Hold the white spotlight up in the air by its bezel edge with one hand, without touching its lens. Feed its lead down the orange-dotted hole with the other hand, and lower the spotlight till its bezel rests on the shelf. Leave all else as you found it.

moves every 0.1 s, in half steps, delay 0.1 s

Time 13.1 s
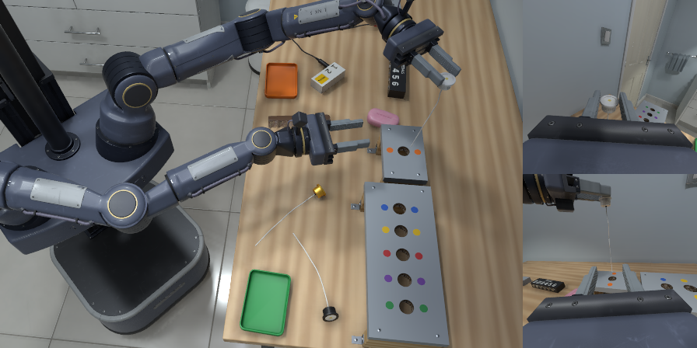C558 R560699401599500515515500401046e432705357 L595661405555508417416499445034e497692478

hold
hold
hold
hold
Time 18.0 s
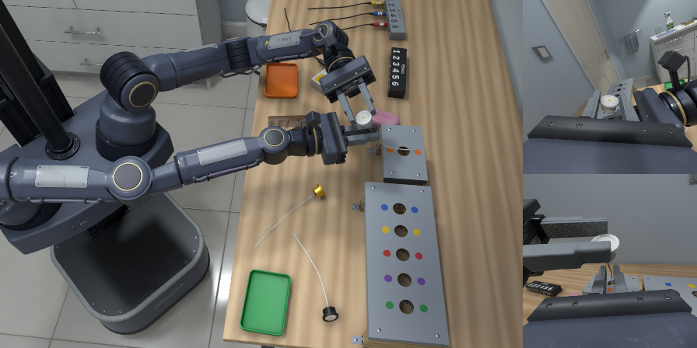C558 R567700402599500514514500401008e433701371 L556684399523505403414548483034e485722490

R494496500500500500497
hold
hold
hold
R496498500500500500497
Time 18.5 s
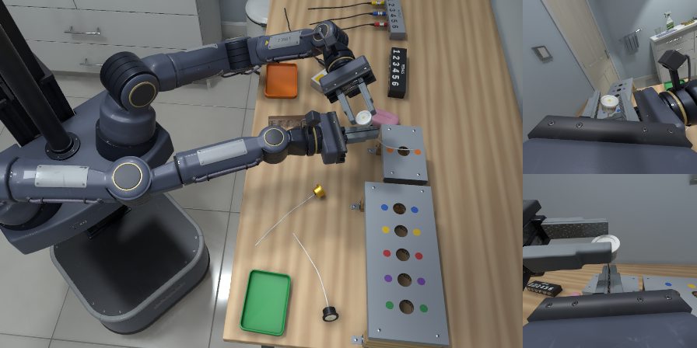C558 R567700402599500515515500401002e433701371 L556684399523505403414548483034e485722490

hold
hold
R494496498
hold
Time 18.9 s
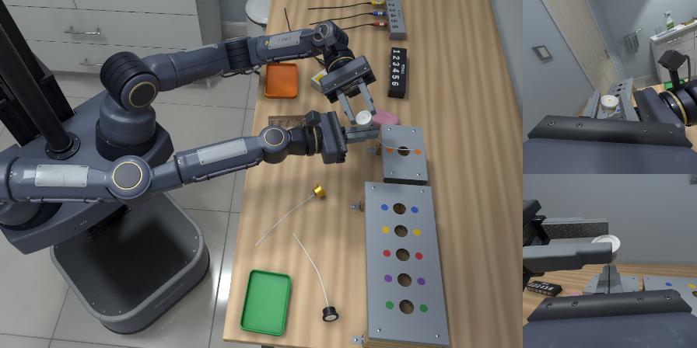C558 R567700402599500515515500401001e433701371 L556684399523505403414548483034e485722490

hold
hold
R496490500 L498490500
R496482500 L496482500
R496476500 L496476500
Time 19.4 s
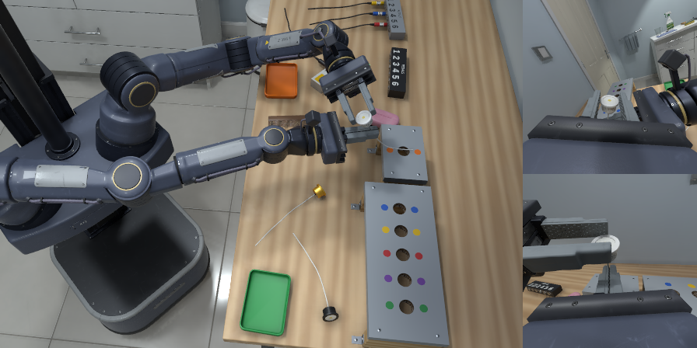C558 R567699402599500514514500401001e433700371 L556683399523505403414548483034e485721490

R494476498500502500500 L496476500
R494476498 L498476500
R496480498 L498480500
R496486500 L498486500
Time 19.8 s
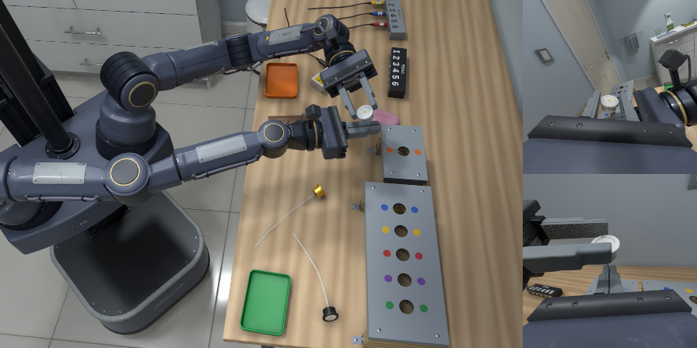C558 R566694402599500514514500401001e433697371 L556678399523505403414548483034e486718490

hold
hold
L496498500
hold
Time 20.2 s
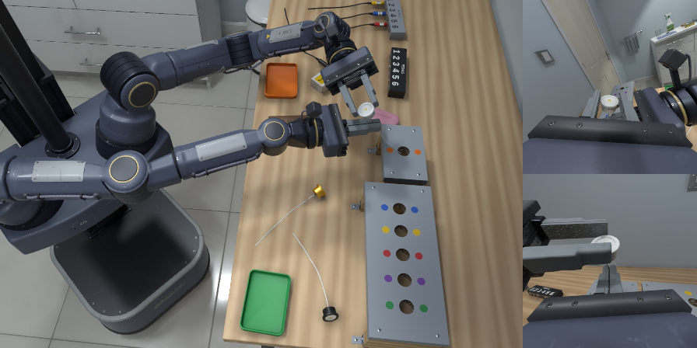C558 R567693402599500514514500401001e433696371 L556677399523505403414548483034e486717490

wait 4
R494500500
hold
hold
hold
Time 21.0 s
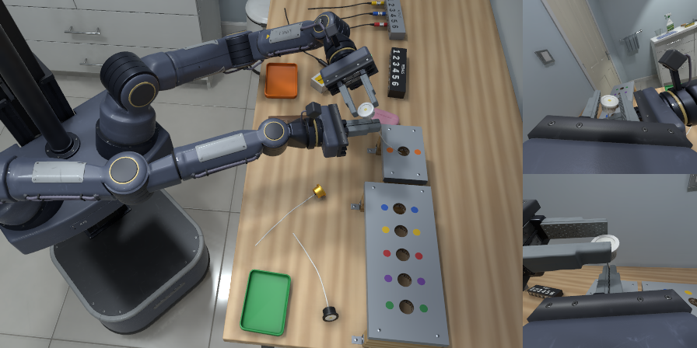C558 R566693402599500514514500401001e433696370 L556677399523505403414548483034e486717490

R496506498 L498506500
R496514498 L498514500
R496524500 L498524500
R496528500 L498528500
R496530500 L498530502
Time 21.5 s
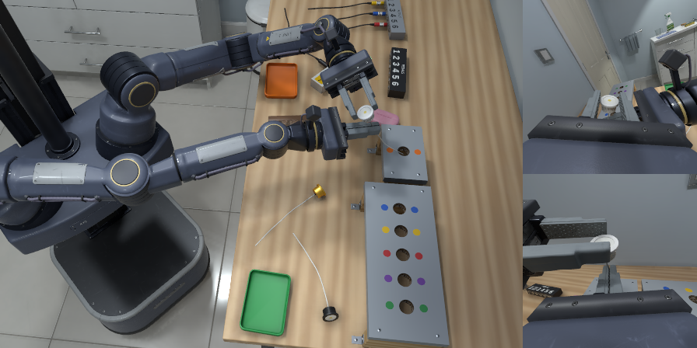C558 R567697402599500514514500401001e433700371 L556681399523505403414548482034e485721490

R496530500 L498530500
R496530502 L498530500
R496530500 L498528500
R496524498 L496524500
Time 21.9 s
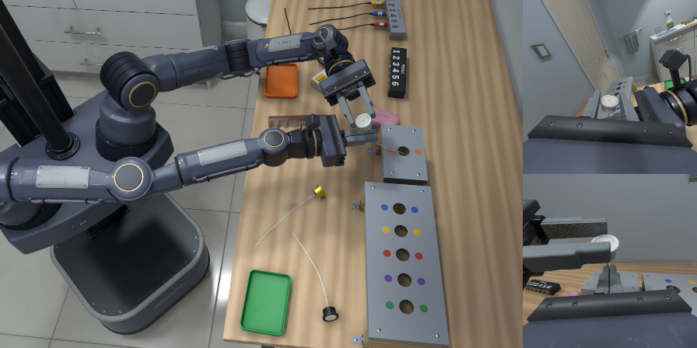C558 R567704402599500514514500401001e433704373 L556688399523505403414548482034e484725489

R496518498500500500525 L496518500
hold
R494500500 L498500500
hold
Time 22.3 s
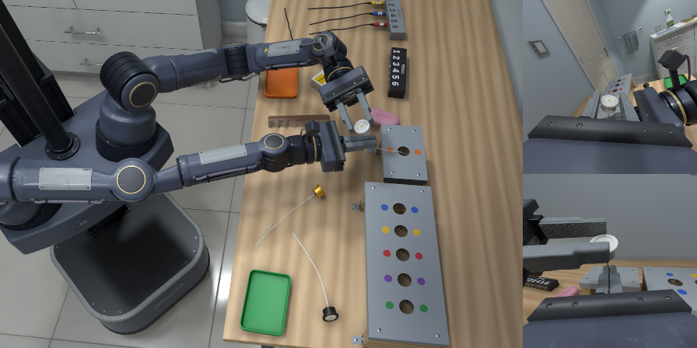C558 R567708402599501514514500401008e432706374 L556692399523505403414548482034e483727489

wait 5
L496498500
hold
hold
hold
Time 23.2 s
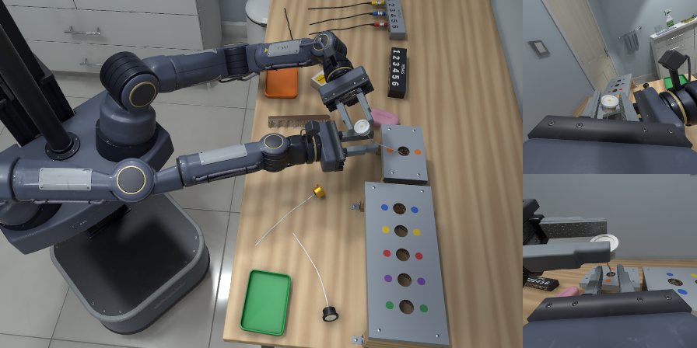C558 R567708402599500514514500401026e432706374 L556692399523505403414548483034e483727489

R486490495500500498500 L500496500500496502500
R471492492500500500500 L506492502498492504500
R452504479498494504500 L514488501494484506500
R442512468499486508500 L520486503493476509500
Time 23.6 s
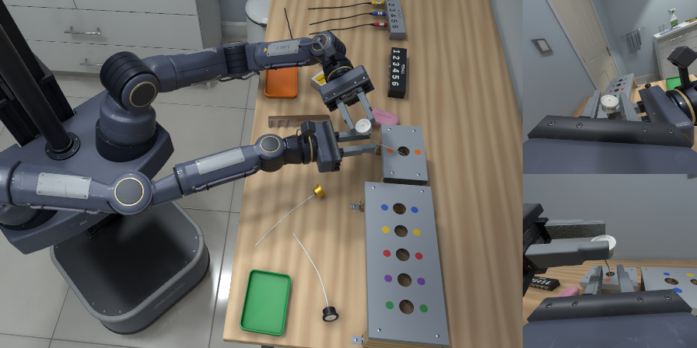C558 R562707400599501515515500401026e431709360 L558691400528504404414545476034e482726490

R452520449497478512500 L526482502491470511500
R468524440495470516500 L530480506489466513500
R479524435495470516500 L534480506489464515500
R484518437495474514500 L532482506491466513500
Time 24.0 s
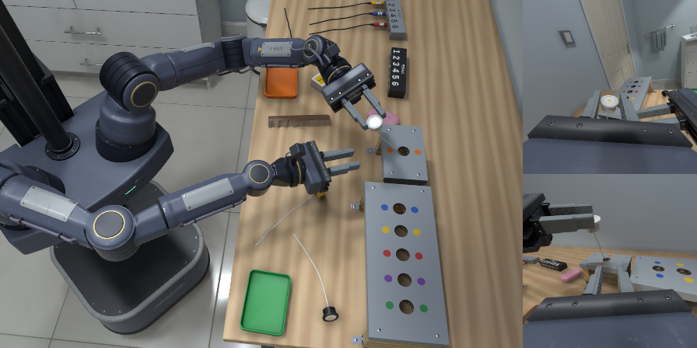C558 R555713389594512532533499406026e427698339 L565687400550502413419535454034e481721495

R489508455497482510500 L528482504491470511500e496414532
R492500474498488506500 L524484506491472511500e494386532
R493502488 L520486505493476511500e496378522
R493500492500498502500e500498500 L514490503495480508500e504456502
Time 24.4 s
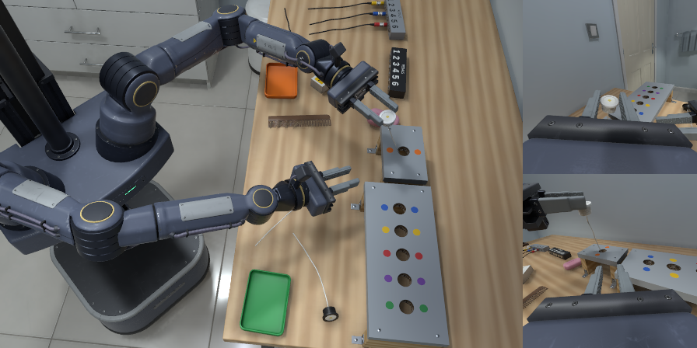C558 R553715382590517541542500409026e426689338 L571685401566501425427526436034e480699501

Re502486506 L514490501494482506500e515532485
L518492505492482507500e520568473
L518490505492482507500
L526494506493476511500
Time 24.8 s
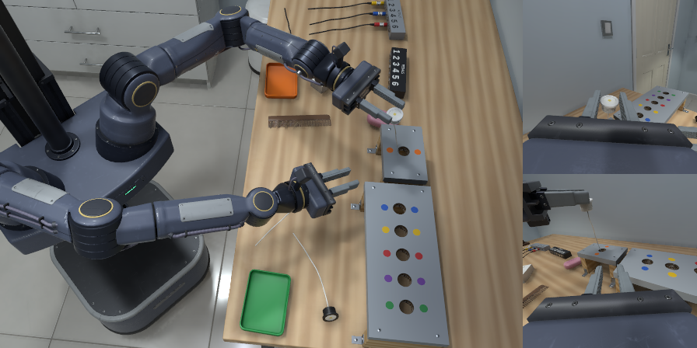C558 R553714382589517541542500409026e426687338 L575683402575502434435519427034e483708497

L537492507491468513500
L541490511489464513500
L541490511489464513500
L537492509491466513500
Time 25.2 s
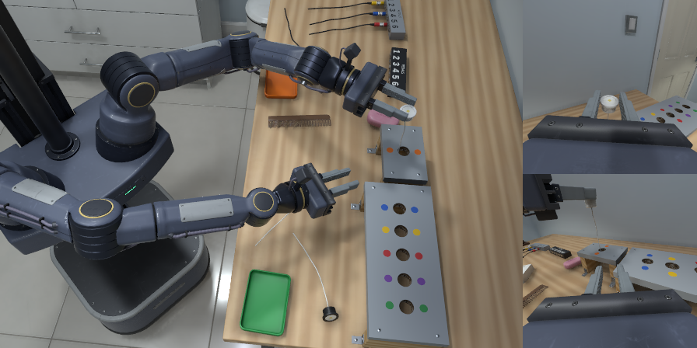C558 R553715382589517541542500409026e426687338 L583682404588505452452508413034e490717485

L531492508491470511500
L520494505495478508500
L512496503496486506500
L504496502
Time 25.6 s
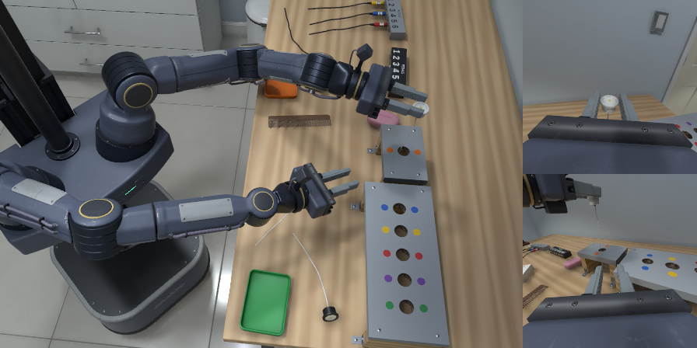C558 R553714382589517541542500409026e426687338 L589681405594510467467501406034e495718477

hold
hold
hold
hold
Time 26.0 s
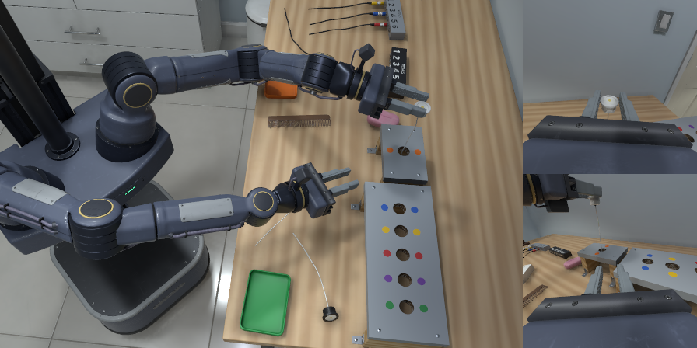C558 R553714382589517541542500409026e426687338 L589681405594510468468501405034e495718477

hold
R498500500
hold
hold
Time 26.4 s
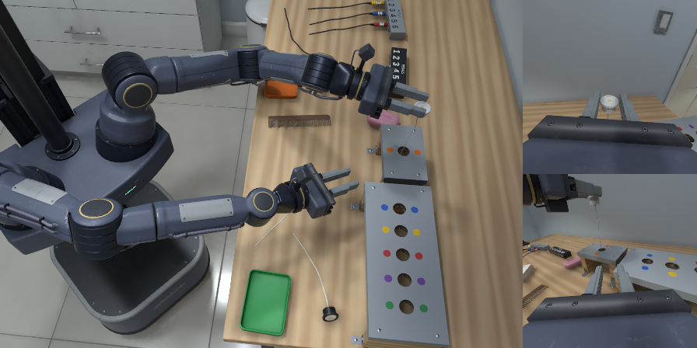C558 R553715382589517541542500409026e426688338 L589681405594510468468501405034e495718477

hold
hold
hold
hold
L498496498e499484512
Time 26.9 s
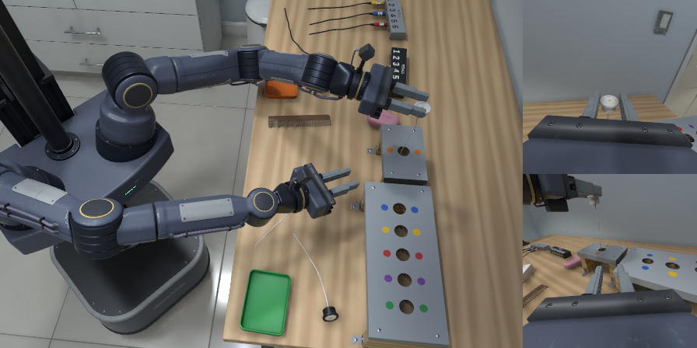C558 R553715382589517541542500409026e426688338 L589681405594510468468501405034e495718477

Le496452530
Le493430541
Le491420539
R498498500 Le488412535
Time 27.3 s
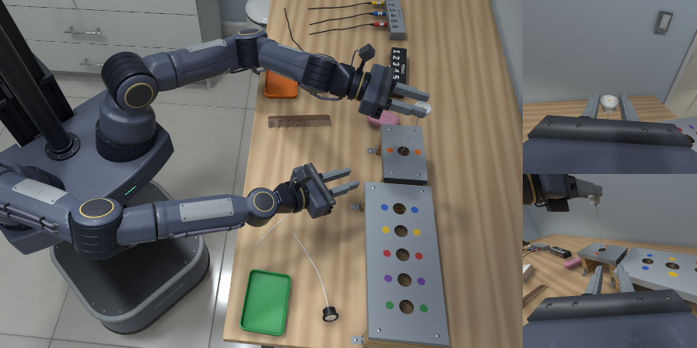C558 R553715382589517541542500409026e426688338 L589681405594510468468501405034e494705484

Le486414527
Le487414517
R496498500 Le485412511
Le486418503
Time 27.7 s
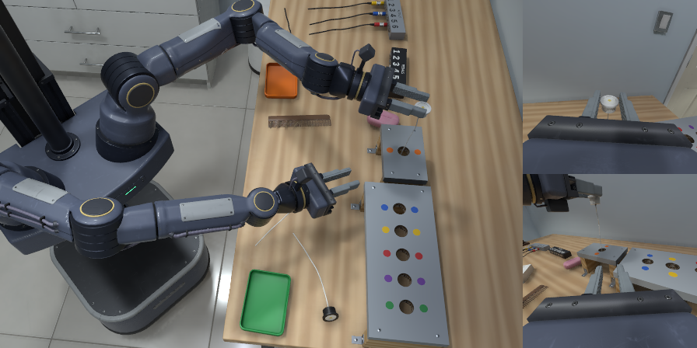C558 R553715382589517541542500409026e426688338 L589681405594510468468501405034e491687488

hold
L496498500
hold
hold
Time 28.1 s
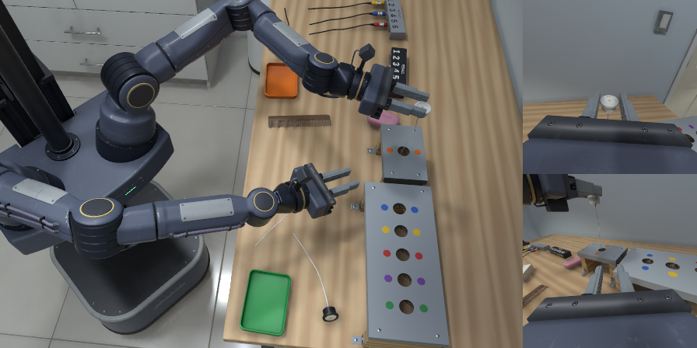C558 R553715382589517541542500409026e426688338 L589681405594510468468501405034e489681488

L496508500
L496522502
L498542502
L498558502
